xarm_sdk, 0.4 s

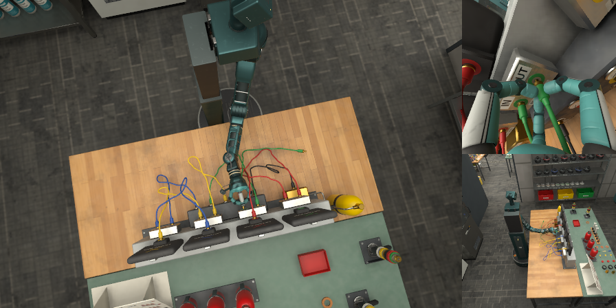R -75 -646 156, 5 -91 -41, 0 41 -91, 13, tips 0 -10 131, 15 9 135, -14 8 135. Base. Camera -122 -563 1482, 3 14 -99, 98 -22 0
arm.set_servo_cartesian([-74.8, -645.8, 156.4, -113.9, 1.1, -177.0])
arm.set_gripper_position(75)
arm.move_thumb(0.0, -10.3, 130.6)
arm.move_index(15.4, 8.9, 134.8)
arm.move_middle(-14.3, 8.2, 134.8)
base.move(0.0, 0.0, 0.0)

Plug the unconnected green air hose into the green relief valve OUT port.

arm.set_servo_cartesian([-75.0, -651.3, 158.0, -113.9, 1.1, -177.0])
arm.set_gripper_position(0)
arm.move_thumb(0.0, -0.3, 125.1)
arm.move_index(-11.6, -7.1, 106.1)
arm.move_middle(11.8, -6.8, 106.0)
